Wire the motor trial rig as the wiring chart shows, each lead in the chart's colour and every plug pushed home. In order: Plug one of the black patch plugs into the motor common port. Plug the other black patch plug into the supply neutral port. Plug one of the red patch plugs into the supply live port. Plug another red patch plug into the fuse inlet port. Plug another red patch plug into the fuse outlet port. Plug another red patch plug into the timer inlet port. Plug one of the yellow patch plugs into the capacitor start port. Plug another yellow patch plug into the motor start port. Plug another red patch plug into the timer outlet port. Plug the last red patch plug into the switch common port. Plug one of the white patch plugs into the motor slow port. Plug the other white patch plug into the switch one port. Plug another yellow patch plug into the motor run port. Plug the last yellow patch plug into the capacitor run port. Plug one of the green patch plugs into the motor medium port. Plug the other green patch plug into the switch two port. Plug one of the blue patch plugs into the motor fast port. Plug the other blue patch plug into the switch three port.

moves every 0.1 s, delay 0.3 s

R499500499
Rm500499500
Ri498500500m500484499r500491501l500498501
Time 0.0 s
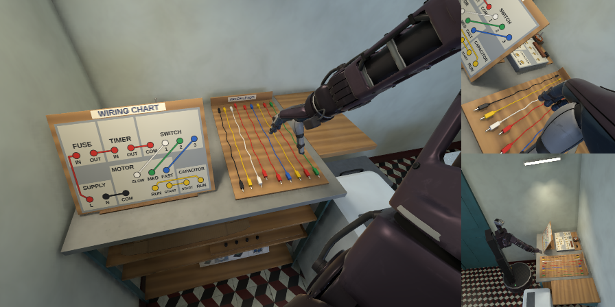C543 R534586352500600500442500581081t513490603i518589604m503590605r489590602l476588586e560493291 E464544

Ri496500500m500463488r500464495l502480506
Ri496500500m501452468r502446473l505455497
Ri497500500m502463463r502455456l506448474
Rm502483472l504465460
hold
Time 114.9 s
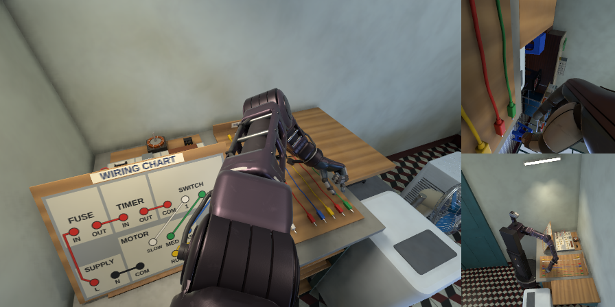C542 R584634353527557423594500533011t513523604i512556606m506537562r491534556l482533550e518558343 E420542

R500507492
R501516486
R502522484500500499500
R501523487
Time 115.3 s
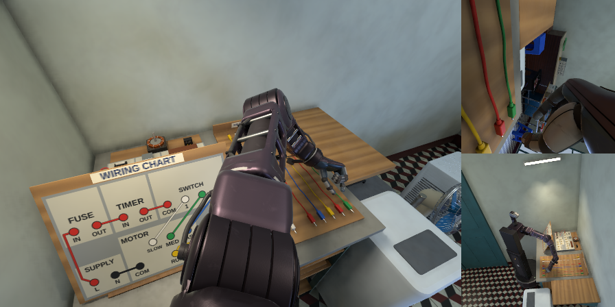C542 R584635352527558423594500533011t513523604i512556606m506537562r491534556l482533550e517559343 E420542

R500519492
R500512495
R500506497e503507498
hold
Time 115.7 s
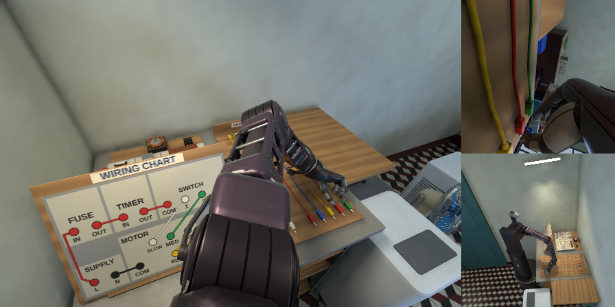C542 R585644348527557423594500533011t513523604i512556606m506537562r491534556l482533550e517567343 E420542

R499500499
hold
hold
Rt500504500i501494500
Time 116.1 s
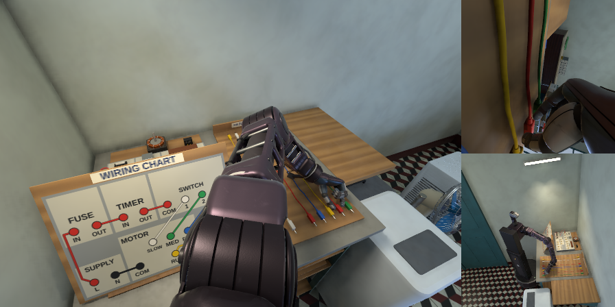C542 R585645347527557423594500533011t513523604i512556606m506537562r491534556l482533550e517568342 E420542

hold
Rt500504500i501494500
Rt500504500i501494500
Rt500504500i501494500
Rt500502500i500496500
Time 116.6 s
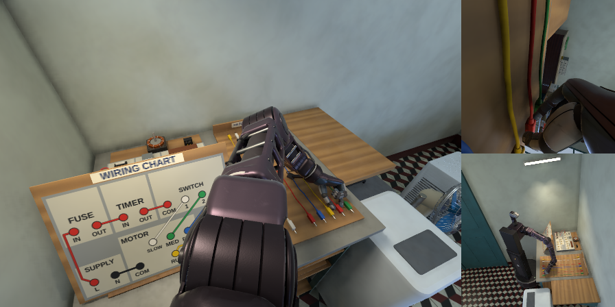C542 R585646347527557423594500533006t513526604i513552606m506537562r491534556l482533550e517568342 E420542

R499499499t500505498i500493497r500500499
Rt501510496i502488495m500500497r500500498l500500498
Rt502515494i503485493r500500497l501500498
hold
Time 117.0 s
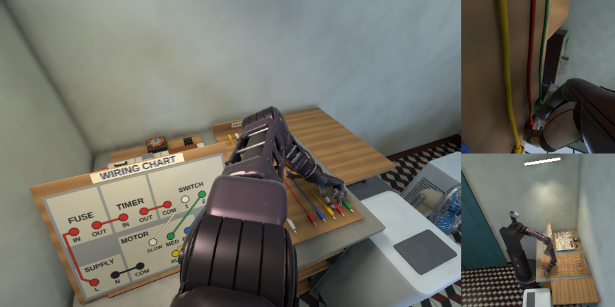C542 R585646347527557423594500533003t513527605i513549607m506537562r491534556l482533550e517568342 E420542

Rt501515495m500500497r500500498l501501498
Rr500500498
Rm500500497r500500498l500500498
hold
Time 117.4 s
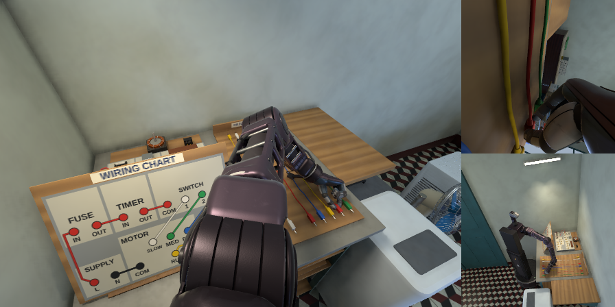C542 R585645347527557423594500533001t513528604i515547605m506537559r491533553l482533548e517568342 E420542

R499496499t503514495m500500497r500500498l500500498
R498490499
R497482503502500500500
R495473510505499501500m500501498r500501498l500501498
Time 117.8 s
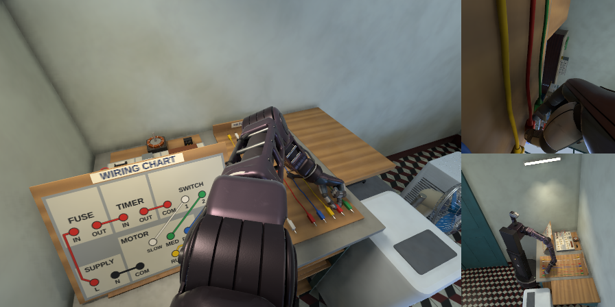C542 R585645347527557423594500533001t512528604i515547605m506537556r491533551l482533546e517568342 E420542

R492465517508498503500
R490457523511497504500
R489451527514496505500
R488450528516496505500r500501499l500501499
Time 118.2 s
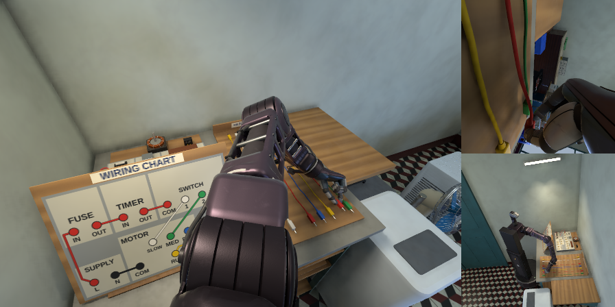C542 R584638350527561426594499534002t513528604i515547605m506537554r492534549l482534544e517556344 E420542

R488449529518497504500
R488451530519498503500
R488453531519498503500
R488454531520498502500
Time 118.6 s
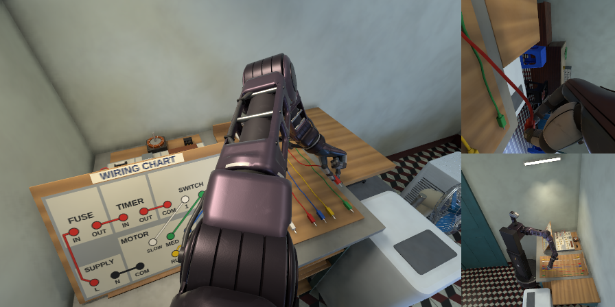C542 R580619362526577441592498539002t513528604i515547605m506538553r492535548l481535543e516533341 E420542

R488456530520498501500
R487457530520498500500t503514495r500501499
R488458529520498500500
R488459529521498499500
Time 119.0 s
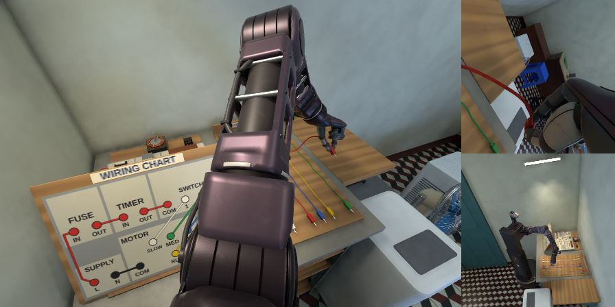C542 R575600376525590465591490540002t513528604i515547605m506538553r492535547l481535542e513519335 E420542

R488458529521498498500
R487458530520497497500
R487458530519495497500e483492496
R487456531519493497500e483494497
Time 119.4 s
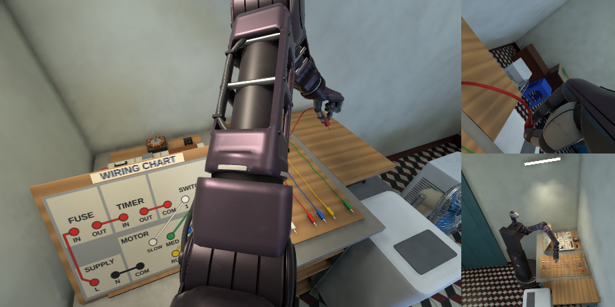C542 R571584389526596493590478538002t513528604i515547605m506538553r492536547l481535542e509510331 E420542

R487456530519492497500
R487455530519492496500t503514495
R488457528517492496500
R489459527516491496500
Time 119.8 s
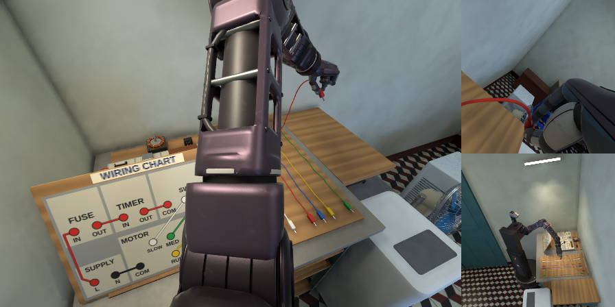C542 R566566403530593521586465537002t513528604i515547605m506538553r492536546l481535542e502507329 E420542

R491463524514491497500
R492467521512492497500
R492470519511493498500
R492473516510493498500
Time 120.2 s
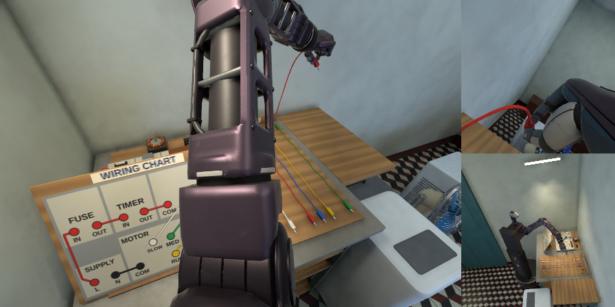C542 R562549416530584545580452537002t514528604i515547605m506538553r492536546l481535542e499507329 E420542

R493477513508494498500
R493479510507494498500
R493483506507495499500
R492486502506495499500
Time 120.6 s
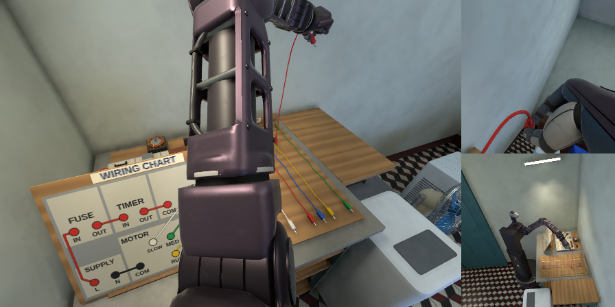C542 R559537424527576559574444537002t514528604i515547605m506538553r492536546l481535542e499508329 E420542

R492489499505495499500t504515495
R491491497505495499500
R490493493505494499500
R489494489505494500500
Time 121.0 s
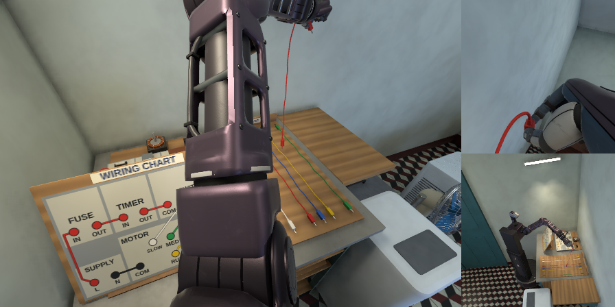C542 R556531427524570567571440537002t514528604i515547605m506538553r492536546l481535542e495508330 E420542

R487495484503494501500
R485496480499494501500
R483497475497493502500
R481498471496493502500
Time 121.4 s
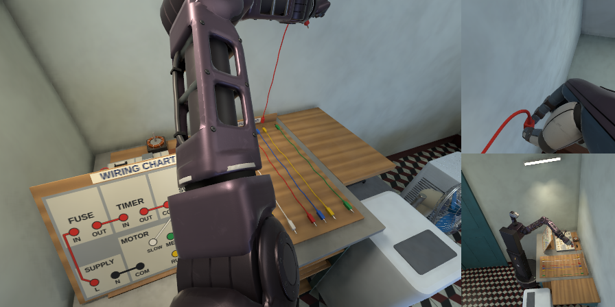C542 R552528424518565573567437539002t515528604i515547605m506538553r492536546l481535542e485511330 E420542

R480499469495493502500
R479499469494492503500e483489483
R481500471494492503500t501514495e476506494
R483502473495493503500e474516502
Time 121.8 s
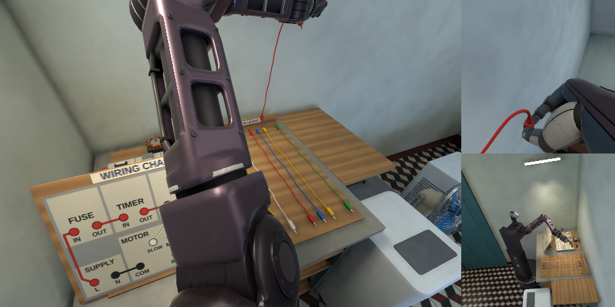C542 R545527415510568572565440547002t515528604i515547605m506538553r492536546l481535542e478505323 E420542

R485502477496494502500e480516503
R489503481496495502500e487512503
R493503483496495502500e492509503
R495504486497496502500e496506503
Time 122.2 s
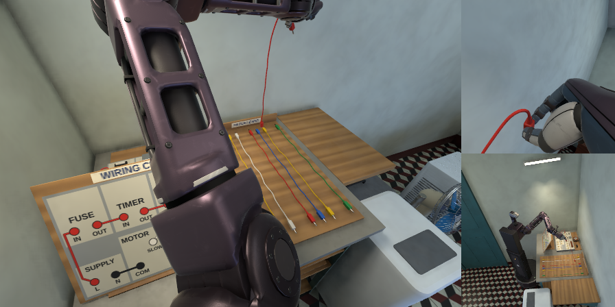C542 R537528403500573568561446558002t515528604i515547605m506538553r492536546l481535542e469509322 E420542

R497503490498497501500e498504502
R498502495
hold
hold
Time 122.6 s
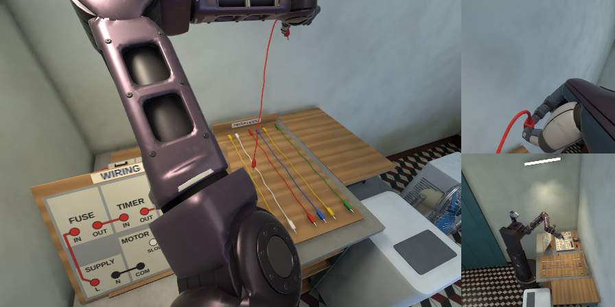C542 R534530397494576565559450564002t515528604i515547605m506538553r492536546l481535542e466511322 E420542

hold
hold
hold
R501499498
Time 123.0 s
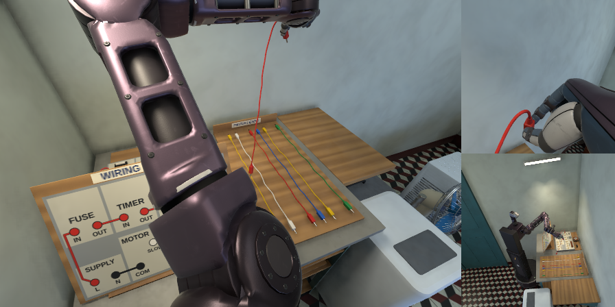C542 R534530397494577564558451565002t515528604i515547605m506538553r492536546l481535542e466511322 E420542

hold
hold
hold
hold
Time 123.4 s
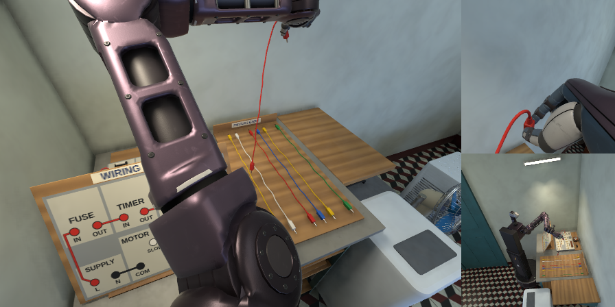C542 R534530397494577564558451565002t515528604i515547605m506538553r492536546l481535542e466511322 E420542

Rt500514495
hold
hold
B500500501
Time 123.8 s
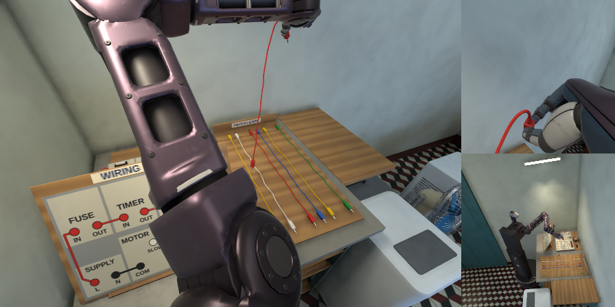C542 R534530397494577564558451565002t515528604i515547605m506538553r492536546l481535542e466511322 E420542

B502501510
B505502526
B508503543
B511504556
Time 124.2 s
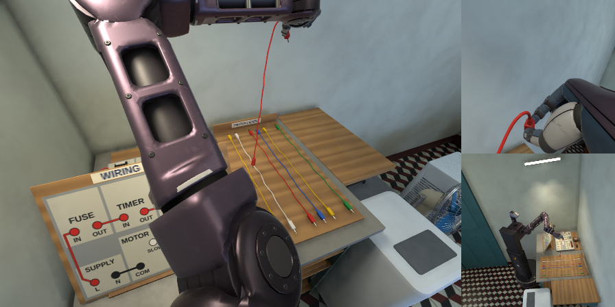C542 R534530397494577564558451565002t513528604i515547605m506538553r492536546l481535542e465511322 E420542

B512505563
B512505564
B511505562
B510504555
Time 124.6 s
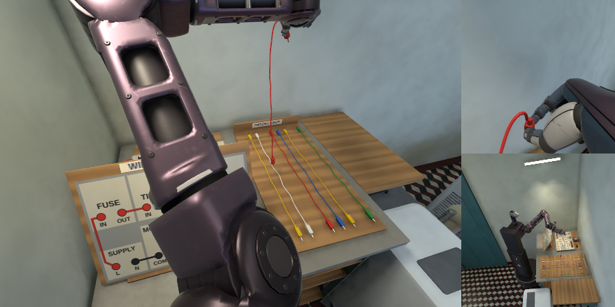C542 R534530397494577564558451565002t513528604i515547605m506538553r492536546l481535542e463511321 E420542

B508503542
Rt503514495 B505502525
hold
hold
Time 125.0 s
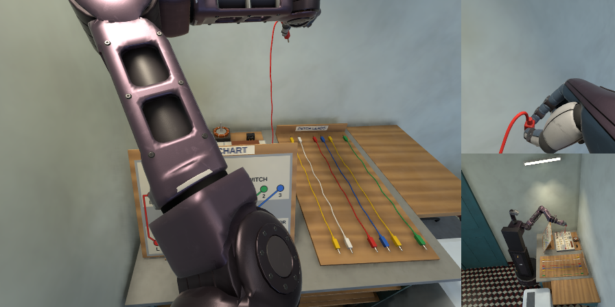C542 R534530397494577564558451565002t513528604i515547605m506538553r492536546l481535542e465511322 E420542

B500500500
hold
hold
hold
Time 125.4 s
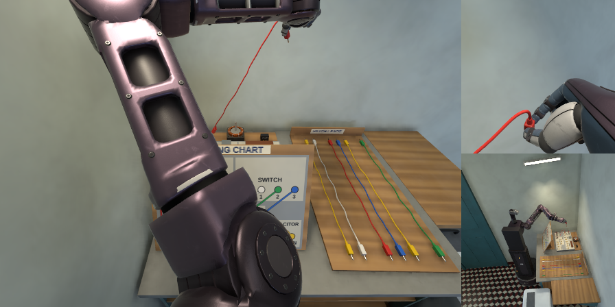C542 R534530397494577564558451565002t514528604i515547605m506538553r492536546l481535542e466511322 E420542

hold
hold
hold
hold
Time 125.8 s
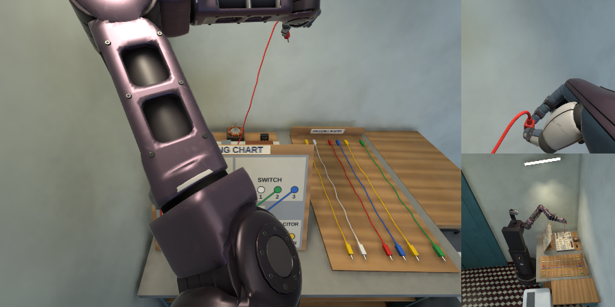C542 R534530397494577564558451565002t514528604i515547605m506538553r492536546l481535542e466511322 E420542

hold
hold
hold
hold
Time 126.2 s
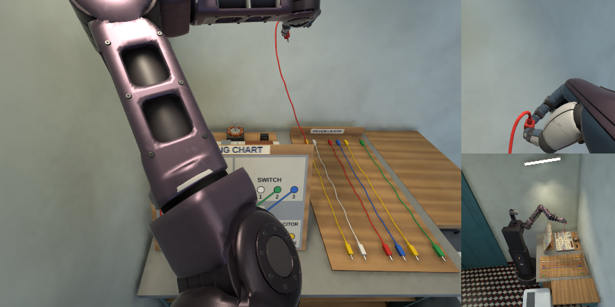C542 R534530397494577564558451565002t514528604i515547605m506538553r492536546l481535542e466511322 E420542

hold
hold
hold
hold
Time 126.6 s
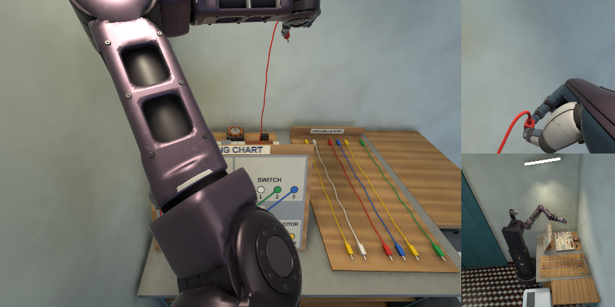C542 R534530397494577564558451565002t514528604i515547605m506538553r492536546l481535542e466511322 E420542

hold
hold
hold
hold
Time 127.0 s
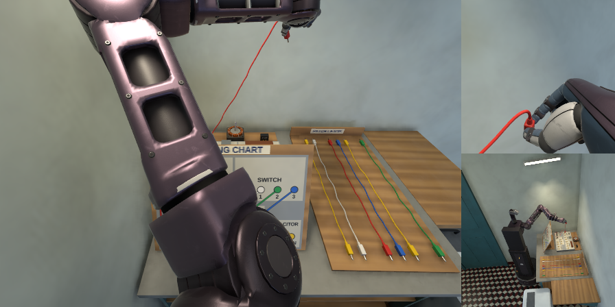C542 R534530397494577564558451565002t514528604i515547605m506538553r492536546l481535542e466511322 E420542

hold
hold
hold
hold
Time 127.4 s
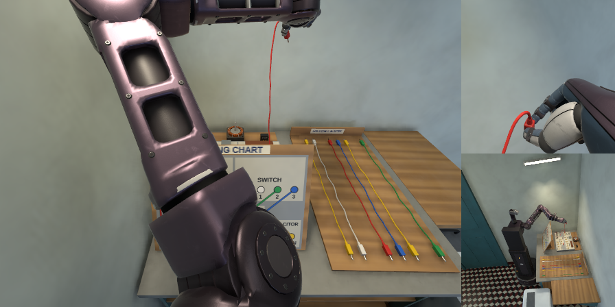C542 R534530397494577564558451565002t514528604i515547605m506538553r492536546l481535542e466511322 E420542

hold
hold
hold
hold
